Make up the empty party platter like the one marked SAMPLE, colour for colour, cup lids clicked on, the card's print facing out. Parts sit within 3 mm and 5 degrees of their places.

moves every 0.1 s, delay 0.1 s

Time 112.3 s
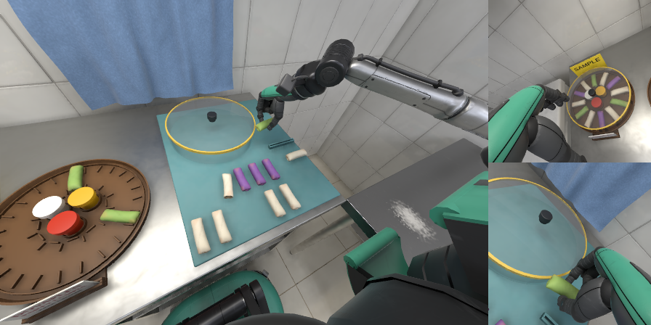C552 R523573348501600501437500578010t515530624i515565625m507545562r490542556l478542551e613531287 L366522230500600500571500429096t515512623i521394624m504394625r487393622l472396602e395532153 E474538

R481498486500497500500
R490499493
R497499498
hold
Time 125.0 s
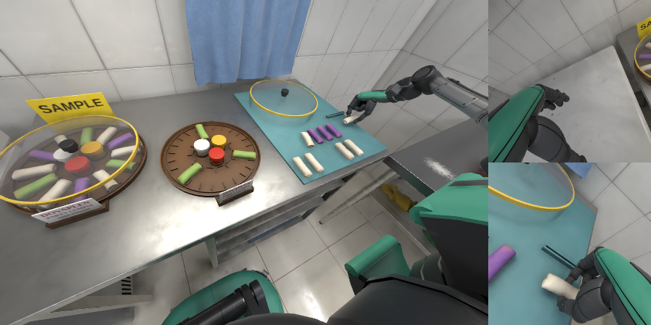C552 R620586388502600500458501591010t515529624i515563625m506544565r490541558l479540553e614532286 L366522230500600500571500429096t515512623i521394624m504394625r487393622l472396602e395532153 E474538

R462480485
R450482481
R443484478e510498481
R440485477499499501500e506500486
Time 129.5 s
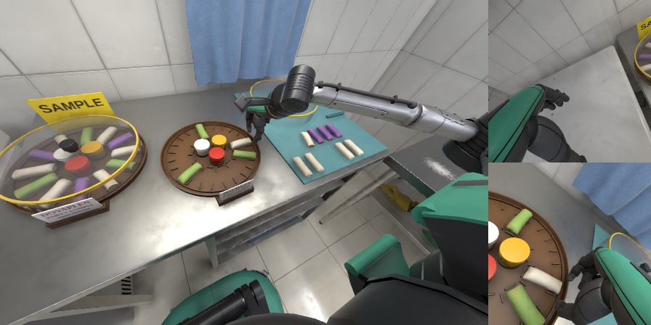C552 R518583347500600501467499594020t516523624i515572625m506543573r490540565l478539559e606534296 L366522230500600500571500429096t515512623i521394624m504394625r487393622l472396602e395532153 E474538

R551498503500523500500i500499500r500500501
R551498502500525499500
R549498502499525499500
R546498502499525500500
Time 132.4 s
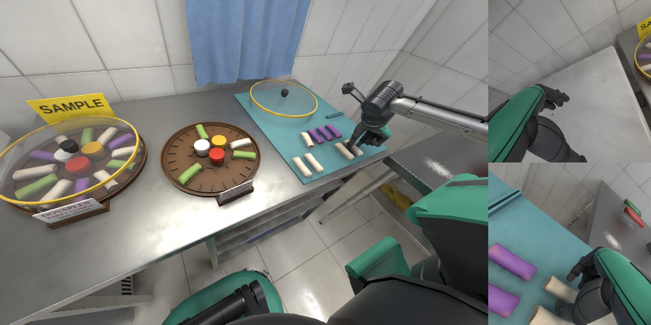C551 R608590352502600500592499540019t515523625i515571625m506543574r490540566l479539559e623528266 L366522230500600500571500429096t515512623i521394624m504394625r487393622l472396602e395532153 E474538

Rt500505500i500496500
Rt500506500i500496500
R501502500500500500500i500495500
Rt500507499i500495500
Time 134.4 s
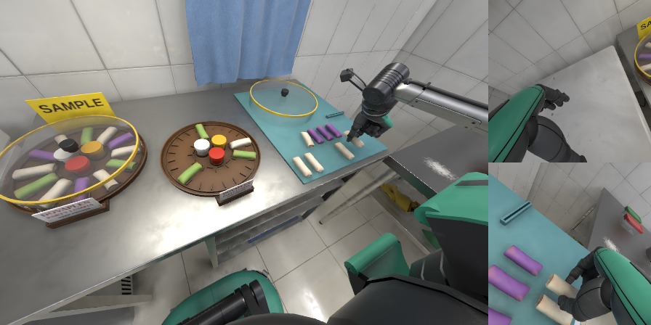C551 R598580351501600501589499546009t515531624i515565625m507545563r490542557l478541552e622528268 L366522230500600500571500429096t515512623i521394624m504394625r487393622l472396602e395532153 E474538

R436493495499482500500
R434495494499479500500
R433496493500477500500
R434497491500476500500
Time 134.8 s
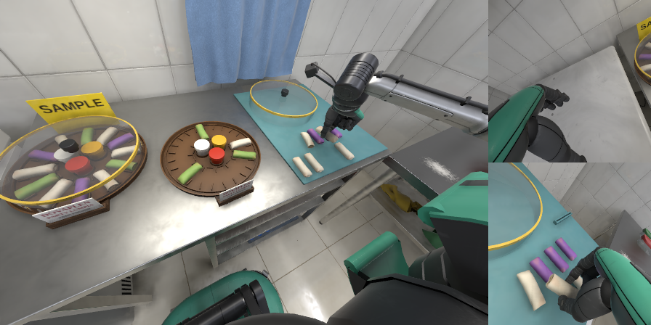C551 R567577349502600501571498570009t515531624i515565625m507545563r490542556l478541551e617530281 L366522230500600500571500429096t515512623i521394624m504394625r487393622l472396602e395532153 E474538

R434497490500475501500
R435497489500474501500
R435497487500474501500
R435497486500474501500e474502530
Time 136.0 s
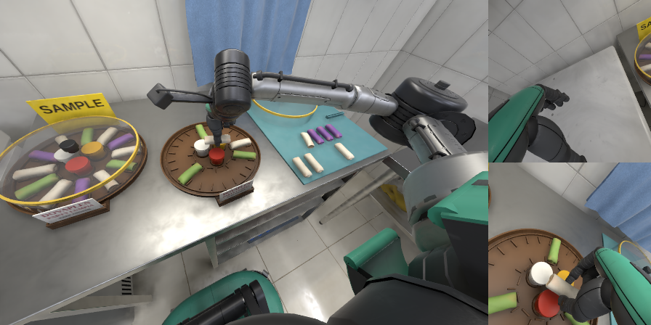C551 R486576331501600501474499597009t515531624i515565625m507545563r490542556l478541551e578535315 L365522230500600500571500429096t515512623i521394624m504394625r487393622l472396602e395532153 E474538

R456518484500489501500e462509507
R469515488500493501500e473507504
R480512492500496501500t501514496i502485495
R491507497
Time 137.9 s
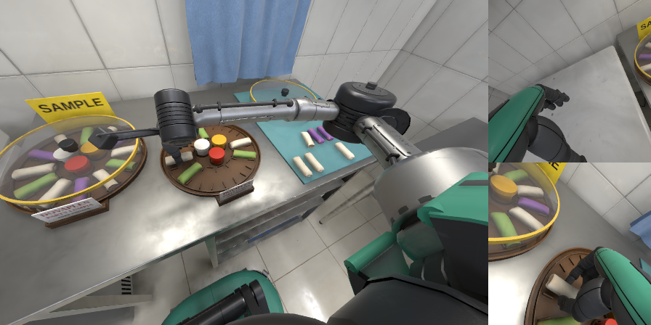C552 R464588322500600501457499590009t515531624i515565625m507545563r490542556l478541551e559541319 L366522230500600500571500429096t515512623i521394624m504394625r487393622l472396602e395532153 E474538

R500506500t501510498i502489497
R500504500t500504499i500496499
R500503500t500499500i500501500
Ri500502500
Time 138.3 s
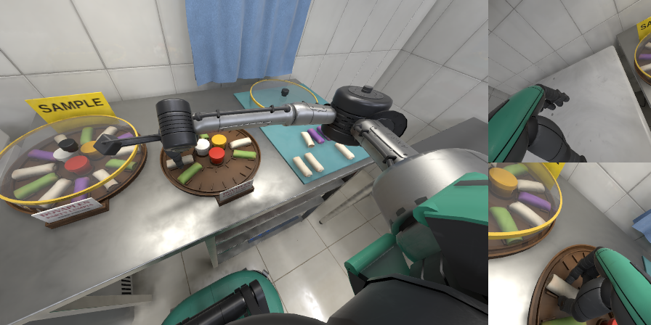C552 R464591322500600501458499591010t515530625i515565625m507545563r490542556l478541551e559542319 L366522230500600500571500429096t515512623i521394624m504394625r487393622l472396602e395532153 E474538

R500500500t500499500i500502500
Rt500498500i500502500
Rt500496500i500504500
Rt500495500i500504500
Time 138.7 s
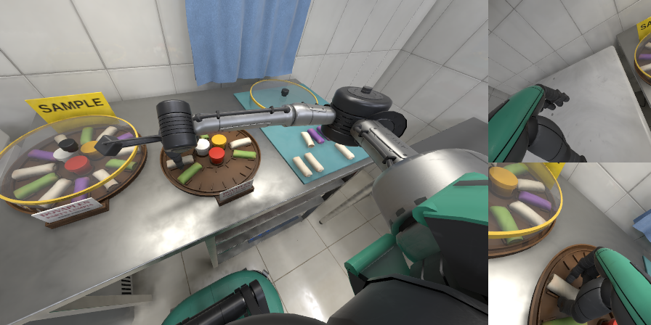C552 R464591323500600501458499591013t514528624i515568625m507545563r490542556l478541551e559542319 L366522230500600500571500429096t515512623i521394624m504394625r487393622l472396602e395532153 E474538

Ri500504500
R500498500t501497500
R500490500i500501500
R502481500i500498500m500499503r500499502l500499502
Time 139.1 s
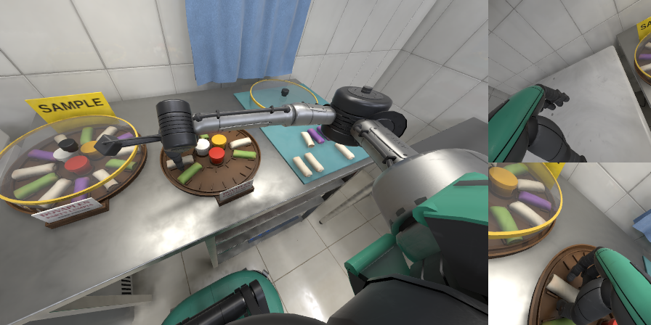C552 R464591322500600501458499591020t515524624i515572625m507545563r490542556l478541551e559542319 L366522230500600500571500429096t515512623i521394624m504394625r487393622l472396602e395532153 E474538

R509477503500502499500m500499507r500499504l501497503
R519477507500504499500t500499500i500499500m500498507r501497505l501498505e515486500
R532480512500507500500i500501500m499500506r500499506e528487497
R542484516500510500500m499500504l500500503e537491493
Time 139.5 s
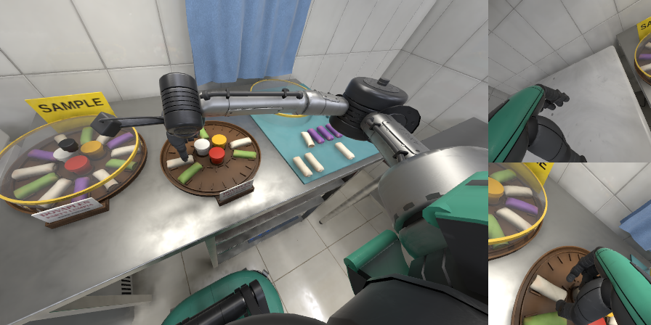C552 R470581325500600501462499592019t515523624i515570625m507543570r490540561l479539555e562538319 L366522230500600500571500429096t515512623i521394624m504394625r487393622l472396602e395532153 E474538

R551488519500515500500m500500502r500501503e542494489
R557492520500518500500m500500502r500500502l500500502e544495485
R560496519500521499500r500500502e543496483
R561499518500523499500l501500502e541497480
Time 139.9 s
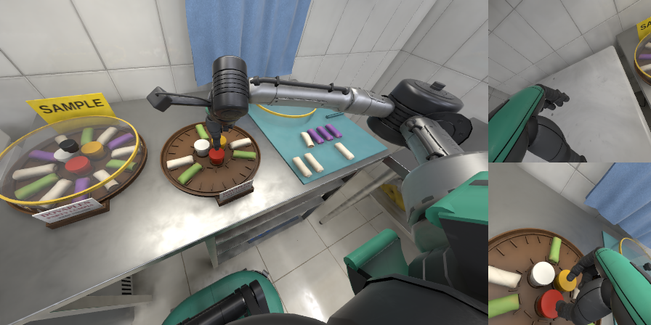C551 R492577333500600501484499599020t515523624i515572625m506543573r490540565l478539558e580535314 L366522230500600500571500429096t515512623i521394624m504394625r487393622l472396602e395532153 E474538

R561501516500524499500m500501501e537497478
R560502515500525499500e534497477
R559502514500525499500e531497476
R559502512500526500500e529496474
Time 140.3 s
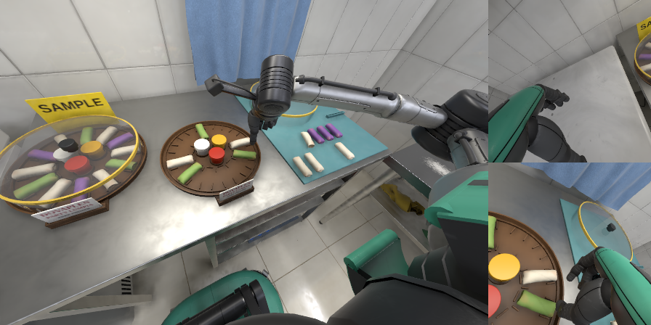C552 R518577340500600501520499598020t515523624i515572625m506544574r490540566l479539560e597534305 L366522230500600500571500429096t515512623i521394624m504394625r487393622l472396602e395532153 E474538

R559502511500526500500
R559502510500525499500
R560503508499525499500
R561502507499525499500
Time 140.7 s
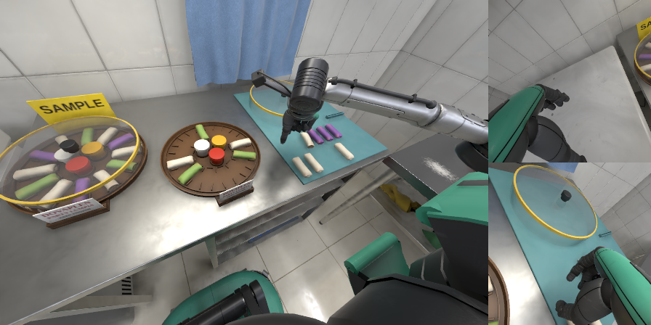C551 R544578344500600501555499584020t515523624i515572625m506544574r490540566l479539560e609533293 L365522230500600500571500429096t515512623i521394624m504394625r487393622l472396602e395532153 E474538

R562502506500524499500
R563503505500523499500
R562504503500521500500
R559504502500518500500e513498472
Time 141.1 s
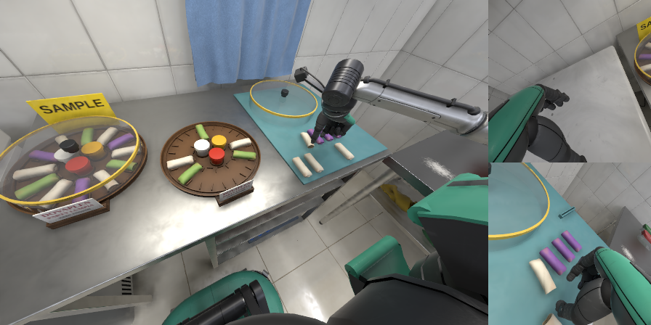C551 R571580346501600500581499559020t515523624i515572625m506544574r490540566l479539560e617530280 L365522230500600500571500429096t515512623i521394624m504394625r487393622l472396602e395532153 E474538

R553504501500515499500
R544504500501511499500
R533504499500507499500
R522502499500504500500
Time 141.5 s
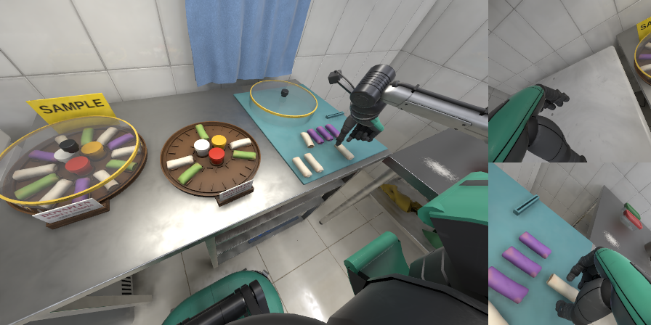C551 R593582346501600500591499542020t515523624i515572625m506544574r490540566l479539560e622529269 L365522230500600500571500429096t515512623i521394624m504394625r487393622l472396602e395532153 E474538

R511501500500502500500
hold
hold
hold
hold
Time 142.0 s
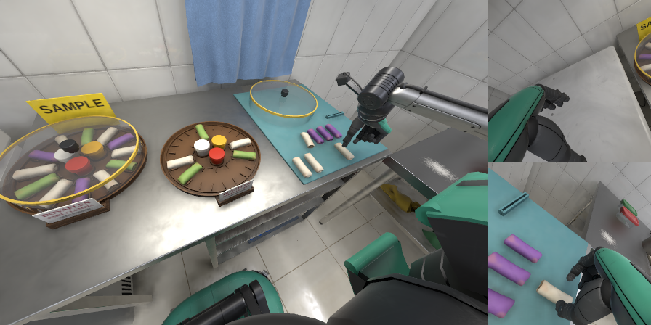C551 R597582346501600500592499540020t515523624i515572625m506544574r490540566l479539560e623528266 L366522230500600500571500429096t515512623i521394624m504394625r487393622l472396602e395532153 E474538

R500505500
R500511500
R500515500501501500500
R500515500
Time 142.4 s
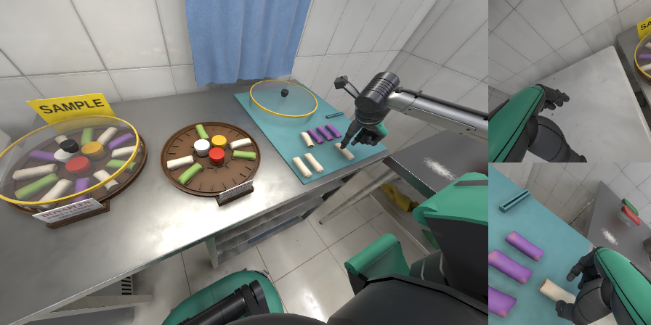C551 R597585346501600500592499540020t515523624i515572625m506544574r490540566l479539560e623528266 L366522230500600500571500429096t515512623i521394624m504394625r487393622l472396602e395532153 E474538

R500513500
R500509500t500502500i500498500
R500506500t500505500i500496500
R500504500i500496500
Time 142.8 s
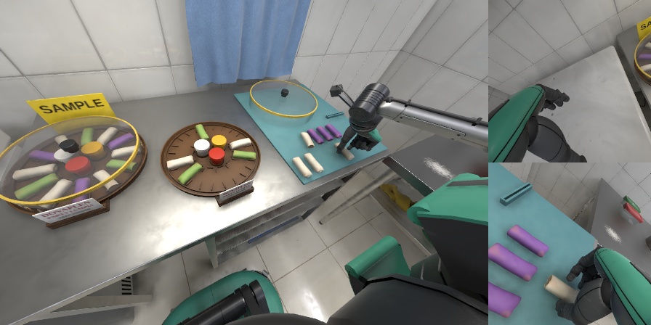C551 R597590346501600501592499539019t515524624i515571625m506544574r490540566l479539560e622528267 L366522230500600500571500429096t515512623i521394624m504394625r487393622l472396602e395532153 E474538

R500502500t500504500i500495500
Rt500504500i500495500
Rt500504500i500495500
Rt500504500i500495500
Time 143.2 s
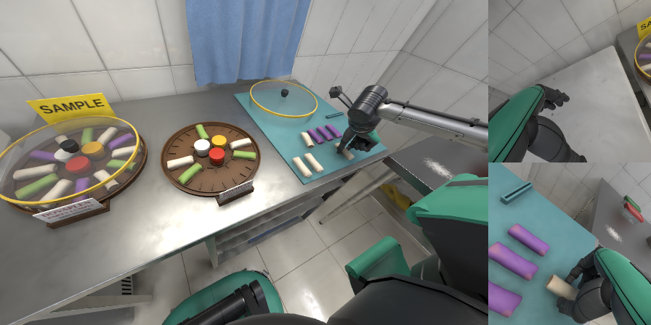C551 R597591347501600501592498539012t515528624i515566626m506544574r490540566l479539560e622528267 L366522230500600500571500429096t515512623i521394624m504394625r487393622l472396602e395532153 E474538

Rt500503499i500496499
Rt501509497i502491497m500500498r500500498l500500498
Rt501514495i502486495m500500497r500500497
Rt501514496m500500497r500500497l501500497
Rm500500497r500500497
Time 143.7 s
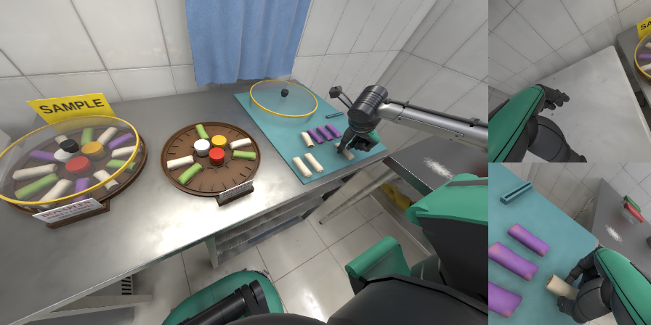C551 R597591347501600501592498539010t515530624i516564625m506544572r490540564l479539558e622528267 L366522230500600500571500429096t515512623i521394624m504394625r487393622l472396602e395532153 E474538

Rm500500497r500500497l501501497
Rm500500497r500500497
hold
R500499500m500500497r500501497l500500498
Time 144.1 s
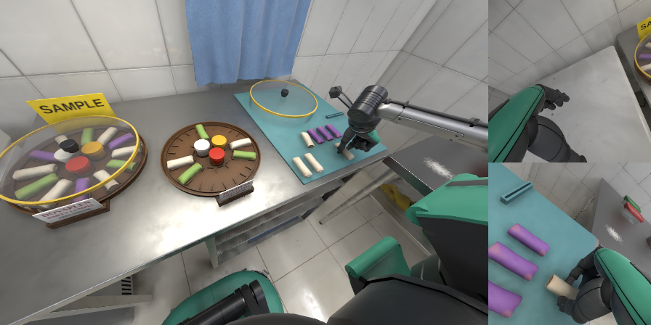C551 R597591347501600501592498539009t515530624i515564625m506544568r490540561l479540555e622528267 L366522230500600500571500429096t515512623i521394624m504394625r487393622l472396602e395532153 E474538

R500491500
R498481501500499500500
R489478504500496500500m500500497r500501498l500501498
R478480508500493500500
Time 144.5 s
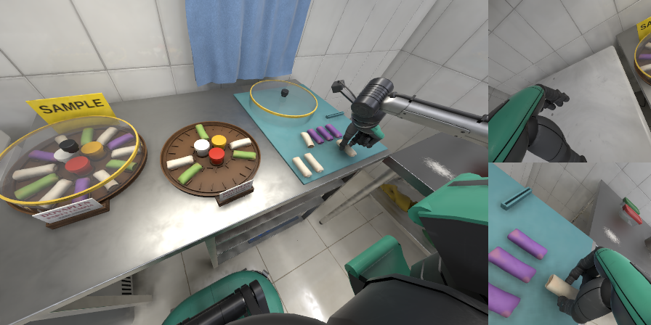C551 R596586347501600501592498540010t515530624i515564625m507544566r490541558l479540553e622528267 L366522230500600500571500429096t515512623i521394624m504394625r487393622l472396602e395532153 E474538

R465484512500488500500
R456488514500483500500m500501499r499501499l500501499
R452491513500478500500
R451492511500475500500
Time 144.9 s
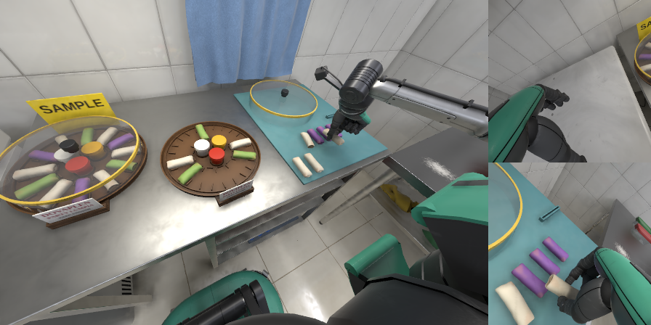C551 R580580352501600501581499558010t515530624i515564625m507545563r490542556l478541551e620529274 L366522230500600500571500429096t515512623i521394624m504394625r487393622l472396602e395532153 E474538

R454493508500474500500
R457495505500474501500
R460497502500474501500
R463498500500474501500
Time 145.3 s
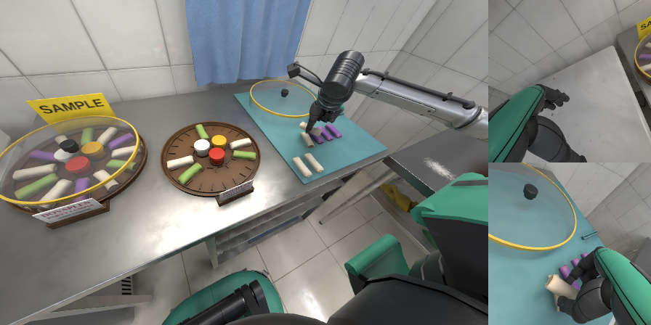C551 R560577355501600501554499584010t515530624i515564625m507545563r490542556l478542551e616530282 L366522230500600500571500429096t515512623i521394624m504394625r487393622l472396602e395532153 E474538

R465498499500474501500
R466498497500474501500
R467498495500474501500
R468498494500474500500
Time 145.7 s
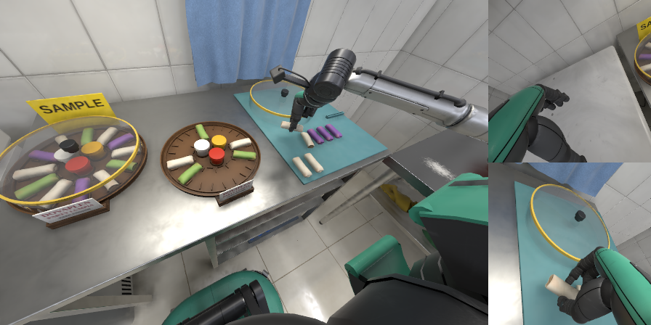C551 R545577355500600500517500599010t515530624i515564625m507545563r490542556l478542551e614531285 L366522230500600500571500429096t515512623i521394624m504394625r487393622l472396602e395532153 E474538

R469498492501474500500
R470498491501474501500
R471498489500474501500
R471498488500474501500
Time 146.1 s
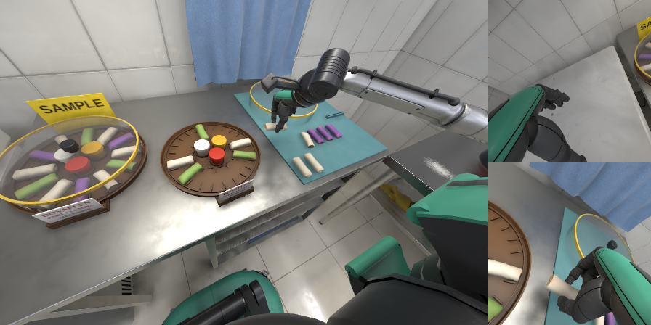C551 R531576351501600501478499598010t515530624i515564625m507545563r490542556l478542551e613531287 L366522230500600500571500429096t515512623i521394624m504394625r487393622l472396602e395532153 E474538

R471498486500474501500
R471498485500474501500
R472498483499474500500
R472498481499475500500
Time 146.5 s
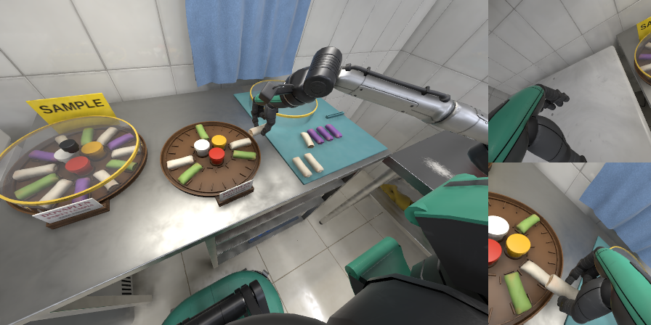C551 R519575345500600501443499582010t515530624i515564625m507545563r490542556l478542551e611532290 L366522230500600500571500429096t515512623i521394624m504394625r487393622l472396602e395532153 E474538

R471499478500475501500e493499510
R470501475500474501500
R470502472500474500500
R469505469500474500500
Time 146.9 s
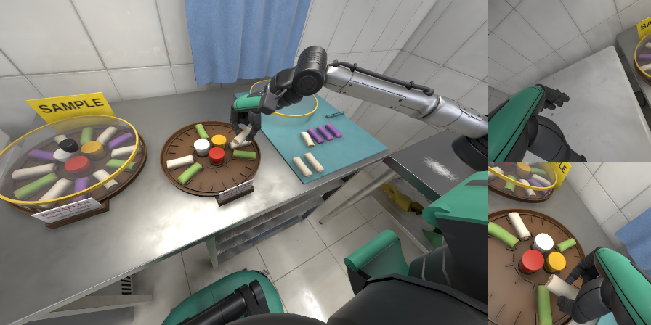C552 R506575335500600501416500554010t515530624i515564625m507545563r490542556l478542551e608532294 L366522230500600500571500429096t515512623i521394624m504394625r487393622l472396602e395532153 E474538

R468509465500475501500
R469513461499477501500
R473514462499481500500
R478514467500485500500
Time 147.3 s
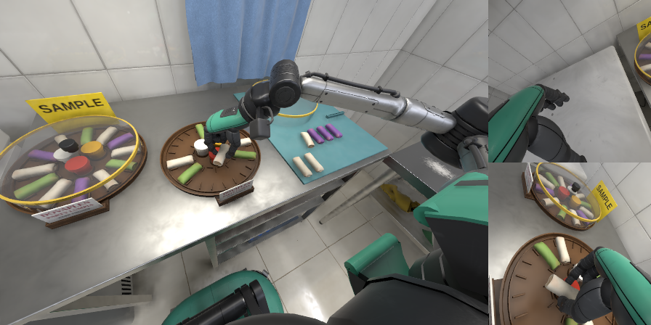C552 R492580320500600501402500521010t515530624i515564625m507545563r490542556l478542551e601535301 L366522230500600500571500429096t515512623i521394624m504394625r487393622l472396602e395532153 E474538

R483512475500490501500e486502510
R489509483500494501500e491501506
R495504492
hold
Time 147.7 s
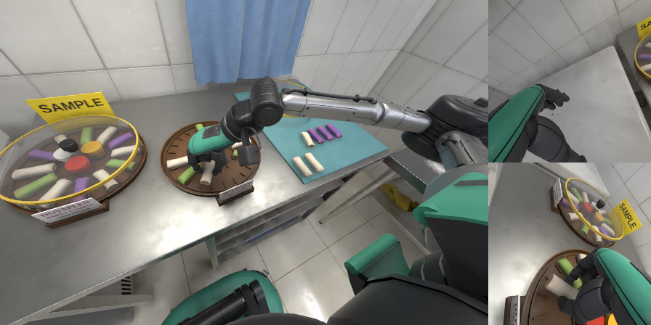C551 R485585310500600501400500508010t515530624i515564625m507545563r490542556l478542551e595537306 L366522230500600500571500429096t515512623i521394624m504394625r487393622l472396602e395532153 E474538

hold
hold
R500505500
R500510500500501499500
R500512500
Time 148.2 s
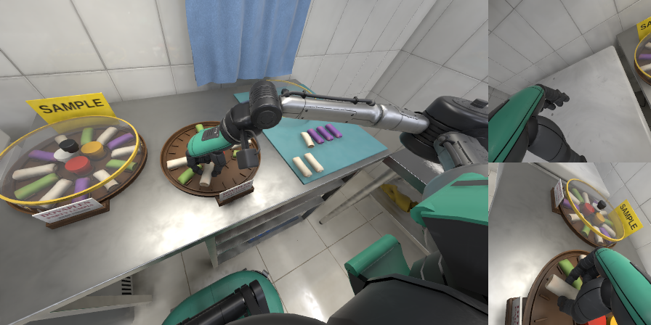C551 R485586310499600501400499508010t515530624i515564625m507545563r490542556l478542551e594537306 L366522230500600500571500429096t515512623i521394624m504394625r487393622l472396602e395532153 E474538

R500512500
R500509500
R500506500t501510497i502490497
R500504500t500503499i500497499
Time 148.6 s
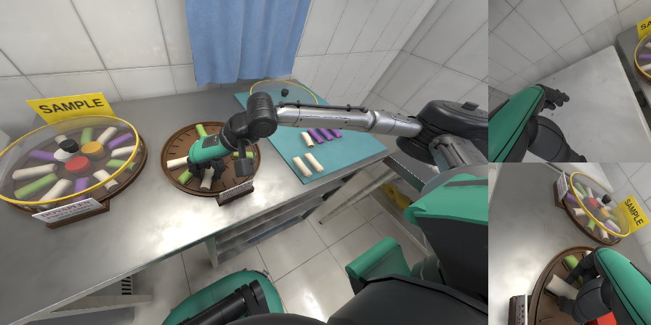C551 R485590310501600501400500508010t515530624i515564625m507545563r490542556l478542551e594539306 L366522230500600500571500429096t515512623i521394624m504394625r487393622l472396602e395532153 E474538

R500503500t500499500i500501500
Rt500499500i500501500
Rt500498500i500502500
Rt500498500i500503500
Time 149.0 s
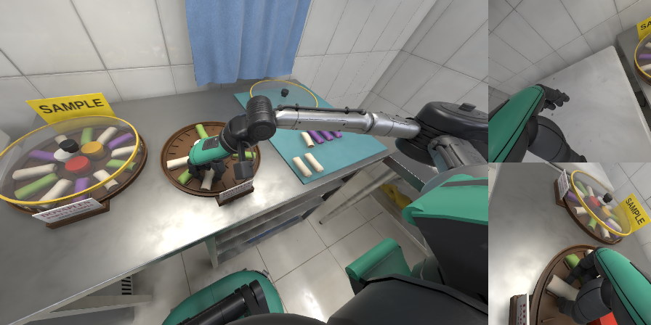C551 R485592310500600501400500508013t515528624i515565625m507545563r490542556l478542551e594539306 L366522230500600500571500429096t515512623i521394624m504394625r487393622l472396602e395532153 E474538

Rt500498500i500504500
Rt500498500
Ri500503500
R500498500i500503501
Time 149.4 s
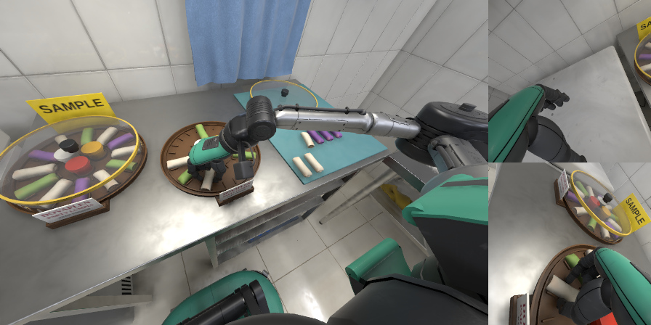C551 R485592310500600501400500508016t515525624i515568625m507545563r490542556l478542551e594540306 L366522230500600500571500429096t515512623i521394624m504394625r487393622l472396602e395532153 E474538

R500491500
R501482501i500500501m500499503r500499502l500499501
R508478504t500499500i500499500m500499507r501497503l501497503
R516478508t500498500i500500499m500498507r500499506l501498505
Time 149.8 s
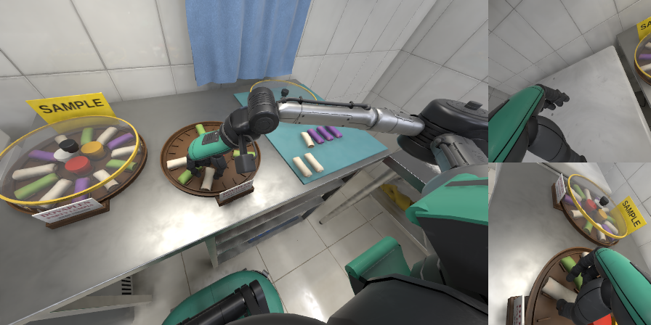C551 R486587310500600501400500508018t515525624i515570626m507544565r490542557l478541551e594538306 L366522230500600500571500429096t515512623i521394624m504394625r487393622l472396602e395532153 E474538

R527480515500498500500m500500506r500499504
R538484521499497500500i500501500m500500502r500500503l500500502
R546488526499497500500m500500502r500500502l500500502
R550492529500496499500m500500502r500500502
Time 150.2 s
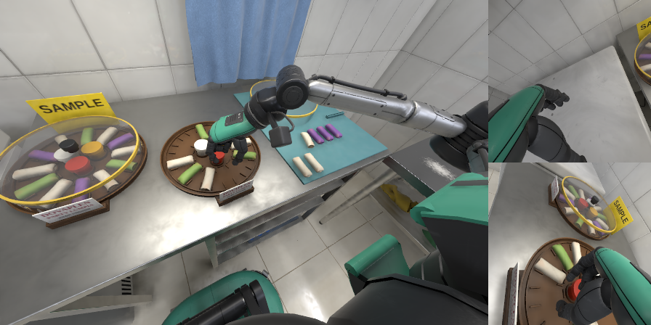C551 R499579318500600500400500506019t515523624i515571625m507544571r490540562l478539556e603535299 L366522230500600500571500429096t515512623i521394624m504394625r487393622l472396602e395532153 E474538

R552496530500495499500r500500502l500500502
R553500530499495500500m500500502r500500502
R553502530499495500500r500500502l500500502
R553503530500495499500
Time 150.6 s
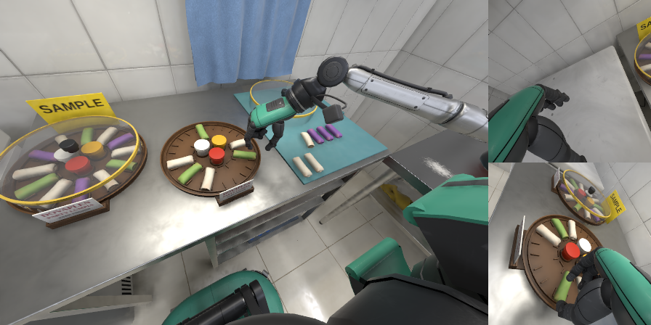C551 R522578330500600500400500499019t515523624i515571625m507543574r490540565l478539558e614531286 L366522230500600500571500429096t515512623i521394624m504394625r487393622l472396602e395532153 E474538

R553503531500495499500l501500501
R553503531500495499500
R553504530500496499500
R552505529500496499500
